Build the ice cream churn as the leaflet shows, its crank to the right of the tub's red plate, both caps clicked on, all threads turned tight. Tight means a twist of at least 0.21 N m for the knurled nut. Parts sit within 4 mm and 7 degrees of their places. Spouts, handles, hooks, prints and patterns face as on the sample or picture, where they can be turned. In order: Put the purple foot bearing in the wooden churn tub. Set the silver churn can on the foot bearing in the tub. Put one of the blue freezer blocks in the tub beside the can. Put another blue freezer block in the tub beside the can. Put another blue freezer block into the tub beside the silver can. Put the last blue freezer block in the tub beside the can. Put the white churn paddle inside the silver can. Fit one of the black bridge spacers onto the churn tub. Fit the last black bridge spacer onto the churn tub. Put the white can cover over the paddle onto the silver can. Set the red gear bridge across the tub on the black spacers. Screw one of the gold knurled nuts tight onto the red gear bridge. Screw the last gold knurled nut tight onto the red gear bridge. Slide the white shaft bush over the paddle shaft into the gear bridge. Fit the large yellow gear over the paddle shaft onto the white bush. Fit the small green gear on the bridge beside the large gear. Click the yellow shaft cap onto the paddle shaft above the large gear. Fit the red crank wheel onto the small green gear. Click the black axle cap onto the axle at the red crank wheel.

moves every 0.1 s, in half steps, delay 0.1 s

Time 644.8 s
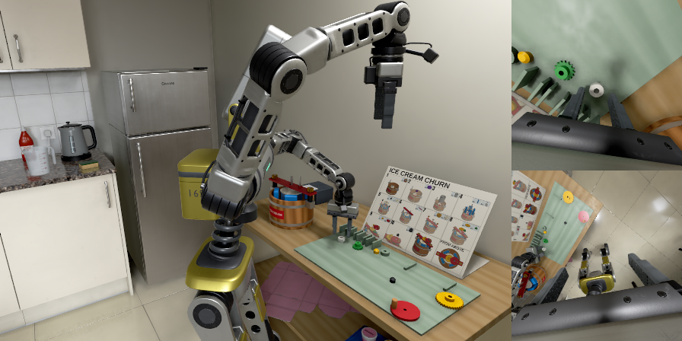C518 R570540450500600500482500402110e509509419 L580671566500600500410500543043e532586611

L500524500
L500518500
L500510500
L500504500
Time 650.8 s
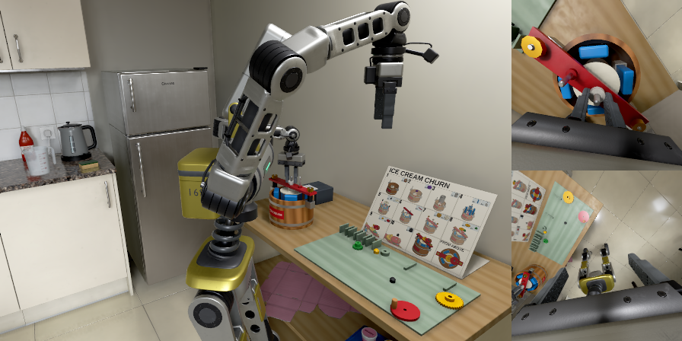C518 R570540450500600500482500402110e509508419 L536636623501600501410500543026e465570610

L506502499
L504502502
L504502504
L502502502
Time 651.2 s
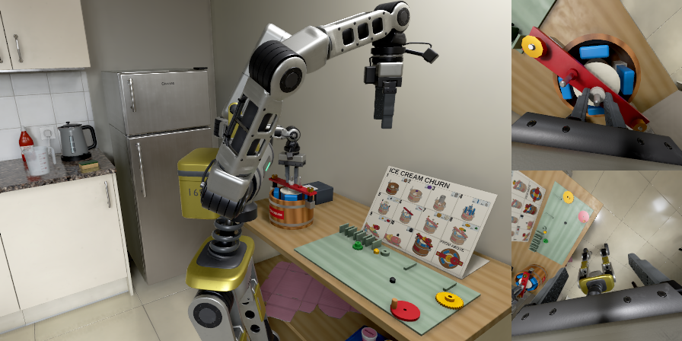C518 R570540450500600500482500402110e509508419 L536636623500600500410500543026e466570611

L500504500
L498506500
L500510500
L500514500
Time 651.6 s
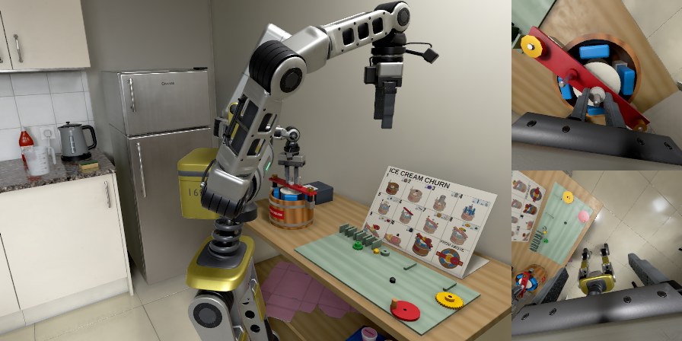C518 R570540450500600500482500402110e509508419 L536636623500600500410500543026e466570611

L500518500
L500520500
L500522500
L500524500
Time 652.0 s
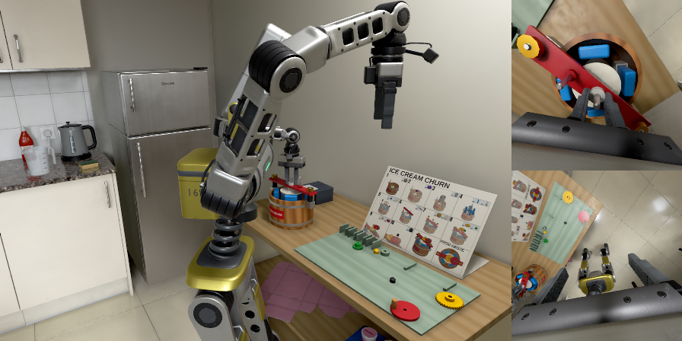C518 R570540450500600500482501402110e509508419 L536637623501600501410500543027e466570611

L500526500
L500528500
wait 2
L500514500
L500504500498500500515
L500500500
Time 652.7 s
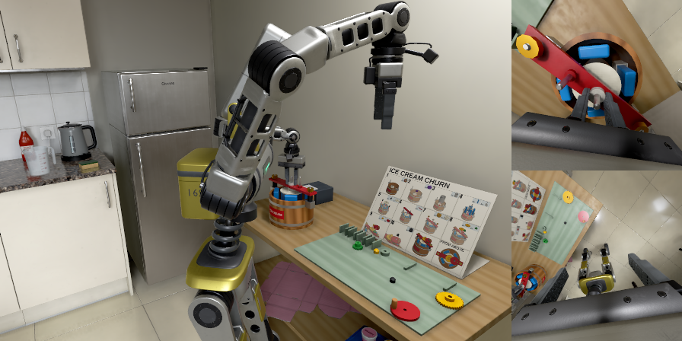C518 R570540450500600500482501402110e509508419 L536638623500600501410500543026e466570611

hold
hold
hold
L500490500
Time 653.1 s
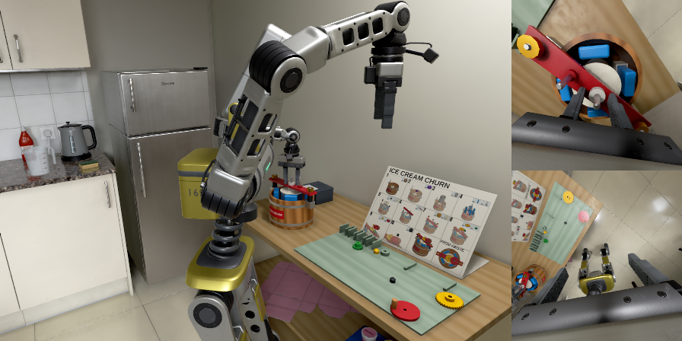C518 R570540450500600500482500402110e509508419 L536638623500600500410500543041e466570611

L500476500e496504498
L504454496500498500500e496498498
L511438491500496500500e504492500
L524436478500492502500e519494510
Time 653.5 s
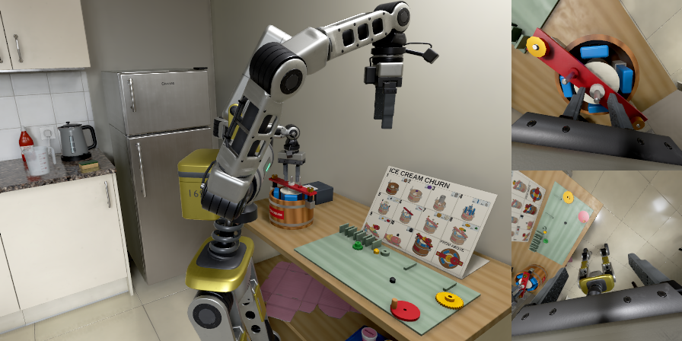C518 R570540450500600500482500402110e509509420 L536632623501600500409501542041e465570610

L539446463498488502500
L559468449494482501500
L570490438494478501500
L575506430494476503500
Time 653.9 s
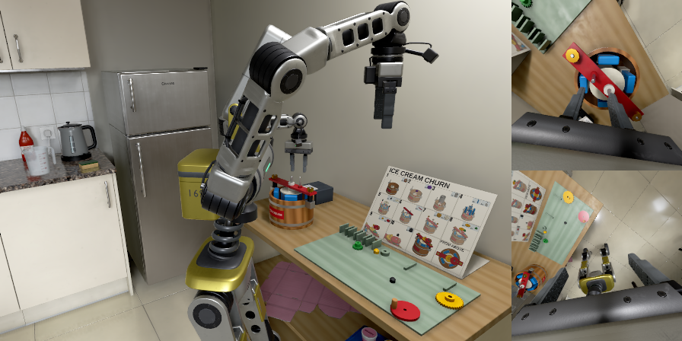C518 R570540450500600500482500402110e509509419 L545620615500600498406501533041e473568614

L577516429494474501500
L575524428494474499500
L573526430494476499500
L573528428494476499500
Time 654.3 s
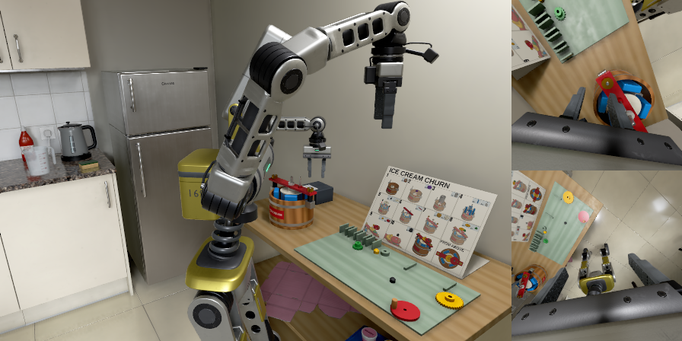C518 R570540450500600500482500402110e509509419 L561623599499600494401500515041e491569619

L573528426494474499500
L569528426492474499500
L569528426492474499500
L567528424494476499500
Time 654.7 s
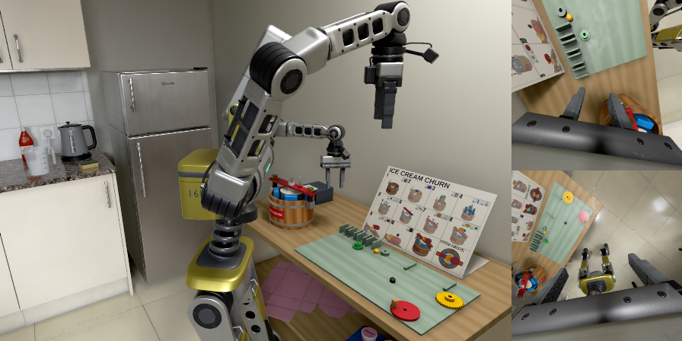C518 R570540450500600500482500402110e509509419 L577630583500599488400500496041e511574619

L565526422494476497500
L563526421494474497500
L561528421494474497500e577516467
L562528417494474497500e572518462
